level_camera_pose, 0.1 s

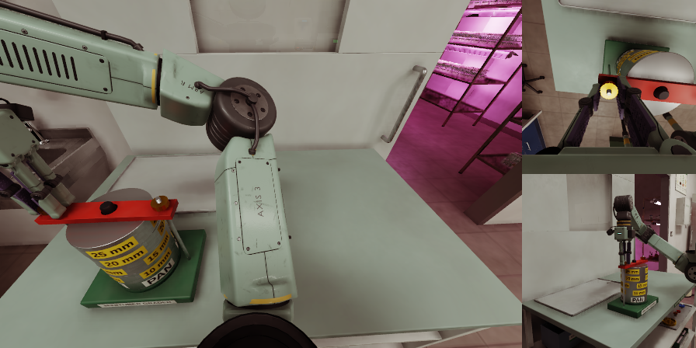R -360 236 206, 0 100 0, 99 0 16, 26. Base. Head -3 40. Camera 489, 0 64 77, 100 0 0
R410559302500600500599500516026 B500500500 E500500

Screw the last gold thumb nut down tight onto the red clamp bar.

R410559302500600500595500468000 E499500
